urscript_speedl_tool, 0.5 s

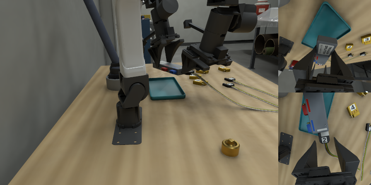R 159 177 642, -16 95 28, 88 0 47, 56. L 82 190 774, 16 93 -34, 88 1 47, 48. Camera 282, -2 37 93, 100 5 0

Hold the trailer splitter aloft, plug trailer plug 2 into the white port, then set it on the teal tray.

speedl(in_tool([-0.066, 0.005, -0.109, -0.06, -0.01, 0.00]), a=5) # right
rq_move(65) # right
speedl(in_tool([0.004, 0.002, -0.001, 0.01, 0.02, 0.04]), a=5) # left
rq_move(128) # left
